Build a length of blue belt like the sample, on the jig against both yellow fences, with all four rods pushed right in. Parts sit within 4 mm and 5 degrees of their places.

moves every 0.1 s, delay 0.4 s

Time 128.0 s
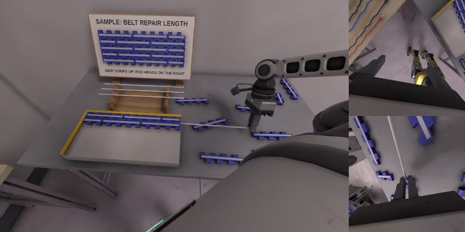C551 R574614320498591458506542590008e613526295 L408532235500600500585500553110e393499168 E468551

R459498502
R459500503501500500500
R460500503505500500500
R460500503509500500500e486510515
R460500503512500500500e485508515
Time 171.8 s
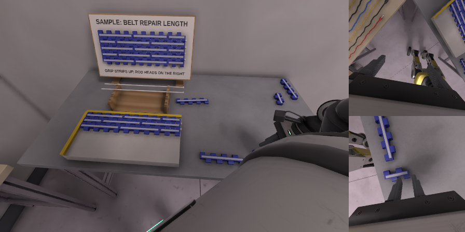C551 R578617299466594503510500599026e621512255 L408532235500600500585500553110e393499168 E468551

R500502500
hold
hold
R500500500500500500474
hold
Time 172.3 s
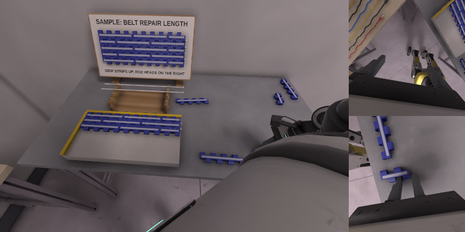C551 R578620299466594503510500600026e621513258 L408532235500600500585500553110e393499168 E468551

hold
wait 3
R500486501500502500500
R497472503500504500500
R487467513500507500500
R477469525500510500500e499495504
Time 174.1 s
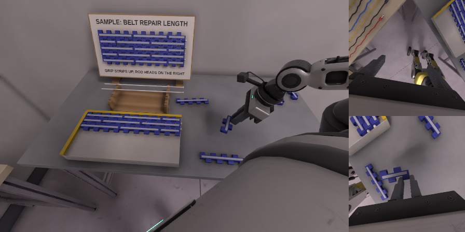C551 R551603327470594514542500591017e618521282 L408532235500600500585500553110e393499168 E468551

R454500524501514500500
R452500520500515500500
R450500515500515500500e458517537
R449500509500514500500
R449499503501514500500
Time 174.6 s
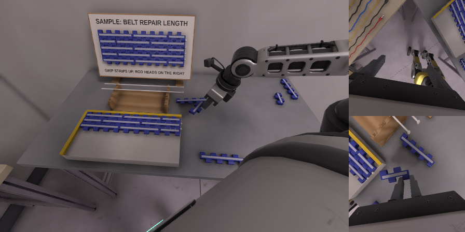C551 R527603344474594522563500578017e604535307 L408531235500600500585500553110e393499168 E468551

R449500498500515501500
R449500492500515501500
R450500487500514500500
R452500482501513500500
R454500478501513500500e446509506
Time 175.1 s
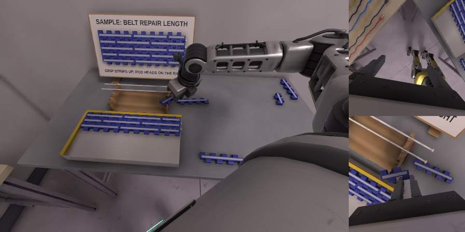C551 R497603349481594528583500555017e578544324 L408532235500600500585500553110e393499168 E468551

R455500475500513500500e445507502
R456499473500512501500e446506498
R457500470500511501500e448507493
R458500469500511500500e448506489
R459500468500511500500e448504485
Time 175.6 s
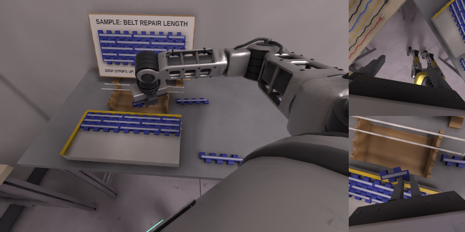C551 R473603341489594532594499534017e548550329 L408532235500600500585500553110e393499168 E468551

R460500467500511500500
R461500466500511500500
R462502466500510501500
R463506467500510501500
R467510470500509500500
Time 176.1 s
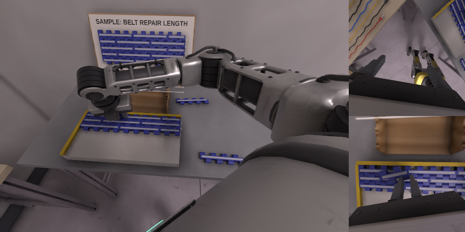C551 R450603324496594534599499513017e519553322 L408532235500600500585500553110e393498168 E468551

R480515482500505500500e478502479
R493518494500502501500
R500512500
hold
R500500500
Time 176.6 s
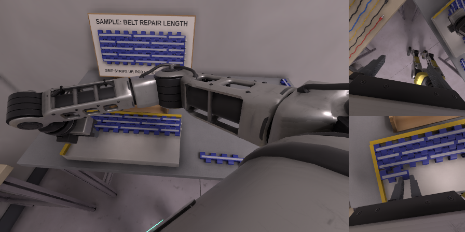C551 R430606306503594534600499494017e498555306 L408532235500600500585500553110e393499168 E468551

hold
R500500501
R499501502
R497502504501501500500
R498502506
R500501507
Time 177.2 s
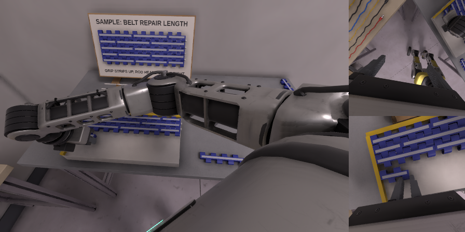C551 R430611306502594534600500493017e498556306 L408532235500600500585500553110e393499168 E468551

R500500509
R500500509
R500500506
R500500503500500500510
R499500502500500500509
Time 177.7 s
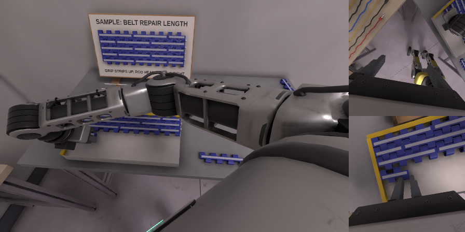C551 R429611309503594535600500492017e498556306 L408532235500600500585500553110e393499168 E468551

hold
hold
hold
R501497498
R502492497
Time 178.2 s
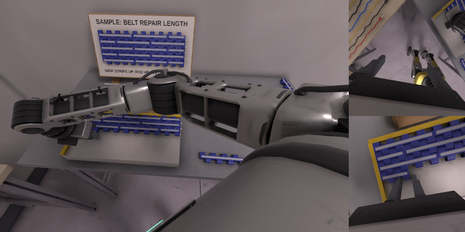C551 R429611311503594534600500493026e498556306 L408532235500600500585500553110e393499168 E468551

R507485497499500500500
R515481497497500500500
R531485494494500500500
R544491492492501500500e538507525
R550497490491501500500e543503526
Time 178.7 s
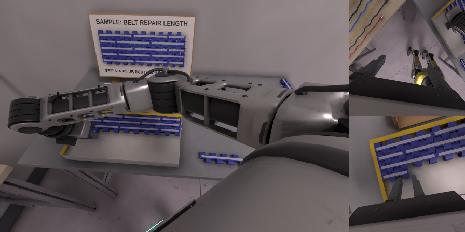C551 R431608310502594534600500493026e500555308 L408532235500600500585500553110e393499168 E468551

R551499489490500500500e545499525
R551500490490500500500e547495523
R551501490490501500500e548494519
R552501489490501500500e549499513
R552501489490500500500e551503508
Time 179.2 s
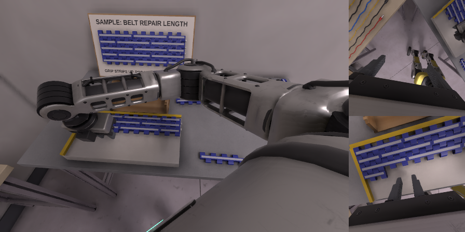C551 R456603305501598518600500493026e519556320 L408532235500600500585500553110e393499168 E468551

R551501489490500500500
R551501489491500500500
R551500489491500500500
R551500489490500500500
R551501490490501500500
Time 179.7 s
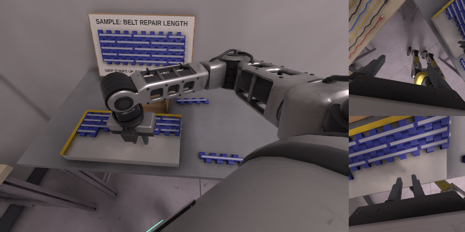C551 R484603299500600501600500492026e547555327 L408532235500600500585500553110e393499168 E468551

R551501490490501500500
R550502489491500500500
R549505490491500501500
R544514491491500501500
R537521492492500500500
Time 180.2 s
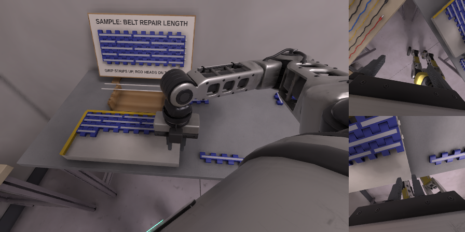C551 R509603294499599485600500492026e579551321 L408532235500600500585500553110e393499168 E468551

R524523495494500500500
R511520499496500500500
R503511500
R500504500
hold
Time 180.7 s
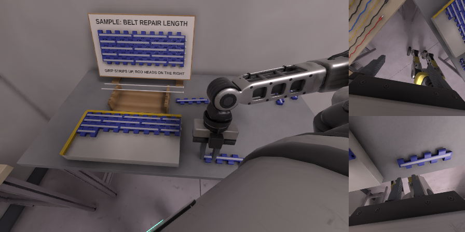C551 R531612290497595470600500492026e602541308 L408532235500600500585500553110e393499168 E468551

hold
R500506500
R499512500
R500513500
R500510500
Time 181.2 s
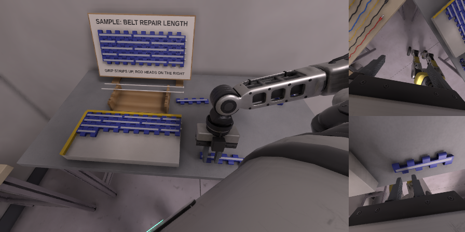C551 R531614290498595469600500492026e602542308 L408532235500600500585500553110e393499168 E468551

R500507500
R500504500
R500502500
hold
hold
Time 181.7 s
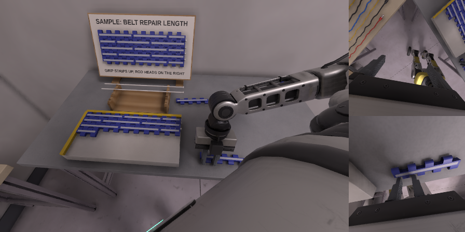C551 R531620290498595469600500492026e601544308 L408532235500600500585500553110e393499168 E468551

R500500500500500500474
hold
hold
hold
hold
